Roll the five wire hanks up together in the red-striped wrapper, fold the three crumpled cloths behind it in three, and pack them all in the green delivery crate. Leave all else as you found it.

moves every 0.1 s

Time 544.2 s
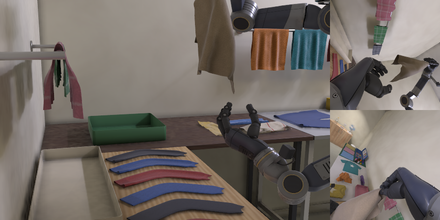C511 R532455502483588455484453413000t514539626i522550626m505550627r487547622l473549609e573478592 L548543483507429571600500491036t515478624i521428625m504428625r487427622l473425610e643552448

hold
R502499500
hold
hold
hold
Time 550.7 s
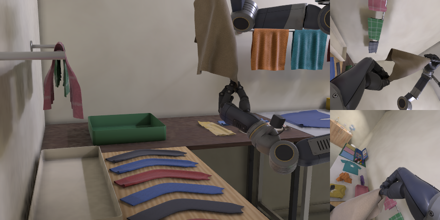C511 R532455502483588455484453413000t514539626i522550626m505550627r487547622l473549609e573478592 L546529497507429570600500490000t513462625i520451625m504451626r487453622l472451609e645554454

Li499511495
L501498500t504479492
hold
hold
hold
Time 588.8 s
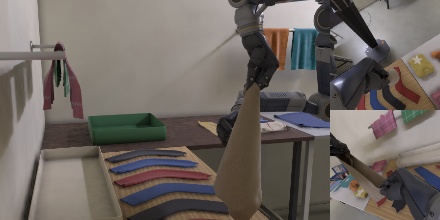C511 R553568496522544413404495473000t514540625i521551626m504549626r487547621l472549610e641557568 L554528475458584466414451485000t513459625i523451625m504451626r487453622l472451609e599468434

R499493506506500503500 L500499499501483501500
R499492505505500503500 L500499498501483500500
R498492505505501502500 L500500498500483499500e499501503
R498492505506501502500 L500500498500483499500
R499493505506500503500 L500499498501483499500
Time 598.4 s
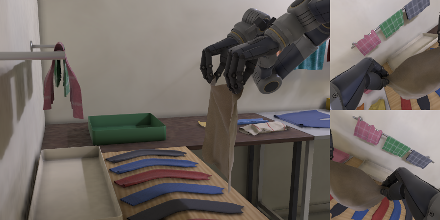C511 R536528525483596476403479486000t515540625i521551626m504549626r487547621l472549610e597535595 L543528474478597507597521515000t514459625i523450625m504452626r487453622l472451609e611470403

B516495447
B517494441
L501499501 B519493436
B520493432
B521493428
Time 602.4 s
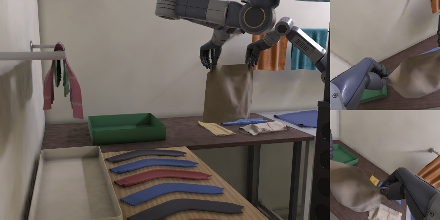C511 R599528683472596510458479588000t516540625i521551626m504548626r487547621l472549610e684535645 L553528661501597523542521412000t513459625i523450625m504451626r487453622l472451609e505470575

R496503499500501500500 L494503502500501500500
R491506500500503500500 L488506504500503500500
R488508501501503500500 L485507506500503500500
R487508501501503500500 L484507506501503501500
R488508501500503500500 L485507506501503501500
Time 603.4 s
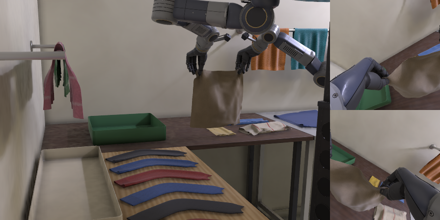C511 R587536684474596513468478592000t516540625i521551626m504548626r487547621l472549610e676536646 L538536667501597524533522408000t513459625i523450625m504451626r487453622l472451609e502474568

R489508501501503500500 L486508506500503500500
R489508501501503500500 L486508506500503500500
R489507501500503500500 L486507505500503501500
R489507500500503500500 L486506505501503501500
R489507501501503500500 L486507506501503500500
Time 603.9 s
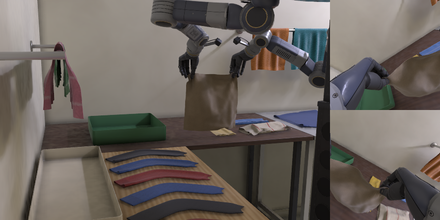C511 R581540685475596516473478594000t516540625i521551626m504548626r487547621l472549610e670536646 L530540671502597524527523406000t513459625i523450625m504451626r487453622l472451609e501476566

R490507501501503500500 L487507506500503500500e501497503
R494504500 L493504503
hold
R502499499500500500500
hold
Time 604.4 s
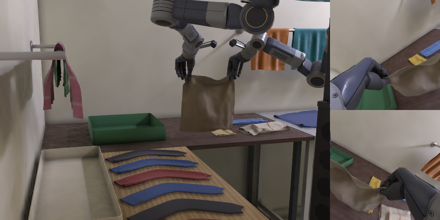C511 R578542686476596517475477594000t516540625i521551626m504547626r487547621l472549610e668536646 L527542672503597524525522406000t513459625i523450625m504451626r487453622l472451609e501475566

L501499499
hold
hold
hold
hold
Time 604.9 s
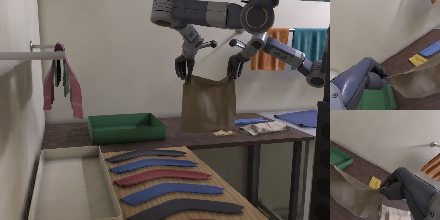C511 R578542686476596517475477594000t516540625i521551626m504547626r487547621l472549610e668536646 L527542672503597524525522406000t513459625i523450625m504451626r487453622l472451609e501475566

hold
hold
hold
hold
hold
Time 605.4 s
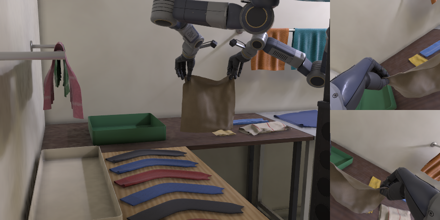C511 R578542686476596517475477594000t516540625i521551626m504547626r487547621l472549610e668536646 L527542672503597524525522406000t513459625i523450625m504451626r487453622l472451609e501475566

hold
hold
hold
hold
hold
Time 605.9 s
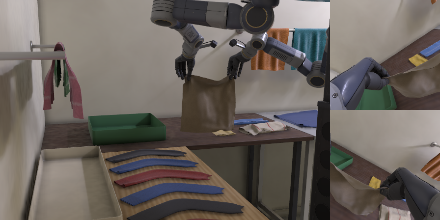C511 R578542686476596517475477594000t516540625i521551626m504547626r487547621l472549610e668536646 L527542672503597524525522406000t513459625i523450625m504451626r487453622l472451609e501475566

hold
hold
hold
R501500500
R502502501 L500502501
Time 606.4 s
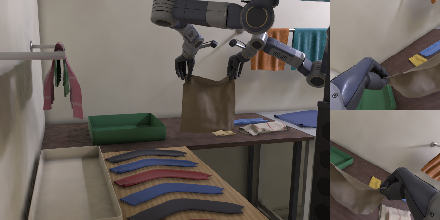C511 R578542686476596517475477594000t516540625i521551626m504547626r487547621l472549610e668536646 L527542672503597524525522406000t513459625i523450625m504451626r487453622l472451609e501475566

R502504503e503499502 L499504502
R502505504 L498505503
R502505504 L498505503
R502506504 L498505502
R503505503 L498505502
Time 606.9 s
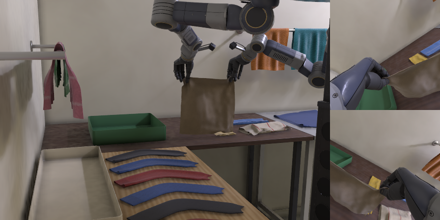C511 R579545689476596516475477594000t516540625i521551626m504548626r487547621l472549610e669536646 L525545674503597524525522406000t513459625i523450625m504451626r487453622l472451609e501477567

R502505500 L499506500
R502506498501500500500 L501506497501501501500
R502507497 L501506496502500501500
R502507495501500501500 L502506495
R502504492502500501500 L503505492501500500500
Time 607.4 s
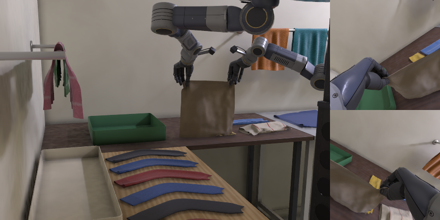C511 R579549687475595518475476594000t516540625i521551626m504547626r487547621l472549610e671539644 L525549673502597525525524406000t513459625i523450625m504451626r487453622l472451609e501482566

R504503489 L504503490502500500500
R505502488502500500500 L504502488502500500500
R504502488 L504501488502500501500
R503502488502500501500 L504501488e498506489
R504502488 L504502488502500500500e499506490
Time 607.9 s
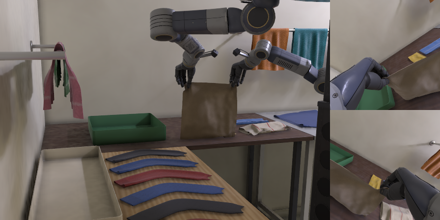C511 R581550681474594521475472593000t516540625i521551626m504547626r487547621l472549610e673542639 L527550667501596529525527407000t513459625i523450625m504451626r487453622l472451609e500487560

R504503488502500500500 L503502488
R504503488 L504502488502500501500
R504504487502500501500e504504493 L504504487
R504506486 L505506487502500500500
R505508486501500501500 L505507486
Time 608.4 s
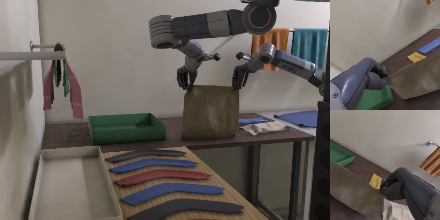C511 R583553675473593524476470592000t516540625i521551626m504547626r487547621l472549610e675546634 L528553661501595532525531408000t513459625i523450625m504451626r487453622l472451609e500493552

R505508486502500500500 L504508486502500501500
R505508486 L504508486
R504508486502500500500 L505508486502500500500
R504508486 L504507486
R505508486501500501500 L504508486501500501500
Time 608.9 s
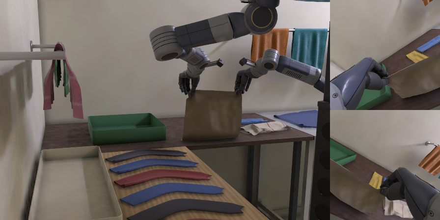C511 R585558667473593527476467591000t516540625i521551626m504547626r487547621l472549610e678550625 L530557653500594535524534409000t513459625i523450625m504451626r487453622l472451609e502502543

R505510487 L504509487
R504511487e505504487 L505510487500500500500
R504511487499500500500 L505511487499501499500
R504511488 L504511488
R504511488499500499500 L503511488498500500500
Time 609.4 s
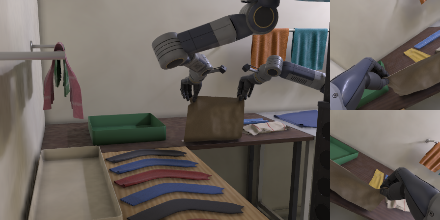C511 R586564661473593526476467591000t516540625i521551626m504547626r487547621l472549610e681553617 L532563646500594534524533409000t513459625i523450625m504451626r487453622l472451609e504508536

R505512487498500499500 L504510488
R505511487 L504511487499500500500e504505491
R505510488499500500500 L504510488499500500500
R503506493 L503506493
R502502498
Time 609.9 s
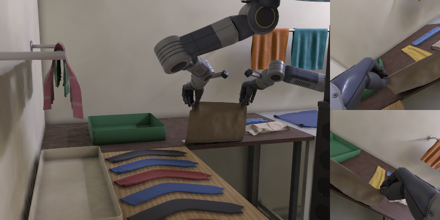C511 R588569656474593525475469592000t516540625i521551626m504547626r487547621l472549610e684553614 L533568641500595532524531408000t513459625i523450625m504451626r487453622l472451609e506511532

hold
hold
L501499499
hold
hold
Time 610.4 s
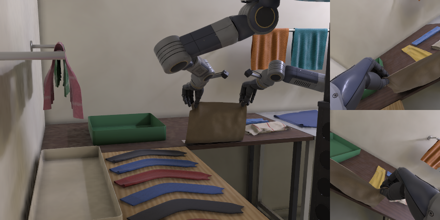C511 R588569656474593524475469592000t516540625i521551626m504547626r487547621l472549610e684553614 L533568641500595532524531408000t513459625i523450625m504451626r487453622l472451609e506510532

hold
R500501504498500499500 L499502507498500499500
R498503509495500499500 L497503514496500499500
R497505511495500499500 L497504517495500499500
R498504512495500499500 L497503517495500499500
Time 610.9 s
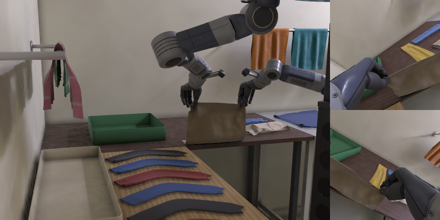C511 R587571659475595519475475594000t516540625i521551626m504547626r487547621l472549610e681554613 L532570647502597526525525406000t513459625i523450625m504451626r487453622l472451609e504507540

R498503511495500499500 L497503517495500499500
R498503510495500499500 L497503516495500499500e494481531
R498505511496500499500 L497505514495500499500e496484528
R498508513496501499500 L498508513496500499500e499490524
R498509513496500499500 L498509512496500499500e501494523
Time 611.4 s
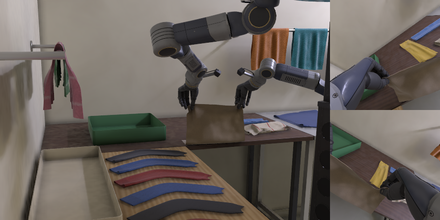C511 R585574666478597510475485596000t516540625i521551626m504547626r487547621l472549610e678552620 L530573655504598517525516405000t513459625i523450625m504451626r487453622l472451609e501499554

R497508512496500499500 L497509512496500499500e501493522
R498509512496500499500 L498509512497500499500e502493522
R498509512496500499500 L498509512497500499500e503493522
R498509512497500500500 L498509512496500500500e504494523
R498508512497500500500 L498509511496500500500
